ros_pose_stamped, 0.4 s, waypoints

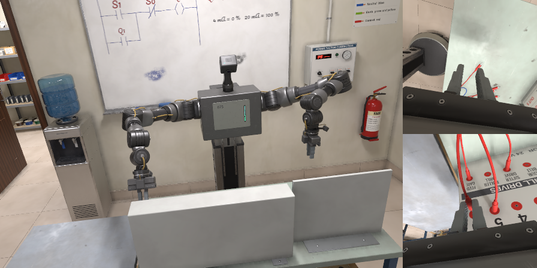R 698 -480 231, 50 -1 -87, 2 100 0, 10. L 400 360 212, 0 0 -100, 100 0 0, 24. Base. Camera 1724 -261 960, -92 4 -39, 8 99 -9
right_pose: {position: {x: 0.6980, y: -0.4802, z: 0.2307}, orientation: {x: 0.009, y: 0.967, z: -0.001, w: 0.256}}
right_gripper: {position: 0.0104}
left_pose: {position: {x: 0.3995, y: 0.3600, z: 0.2118}, orientation: {x: -0.707, y: -0.707, z: 0.001, w: 0.001}}
left_gripper: {position: 0.0245}
base: {forward: 0.0000, left: 0.0000, turn_left: 0.000}

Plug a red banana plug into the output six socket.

right_pose: {position: {x: 0.7087, y: -0.4798, z: 0.2317}, orientation: {x: 0.009, y: 0.966, z: -0.004, w: 0.259}}
right_gripper: {position: 0.0000}
left_pose: {position: {x: 0.3998, y: 0.3601, z: 0.2116}, orientation: {x: -0.707, y: -0.707, z: 0.001, w: 0.001}}
base: {forward: 0.0001, left: 0.0000, turn_left: 0.000}
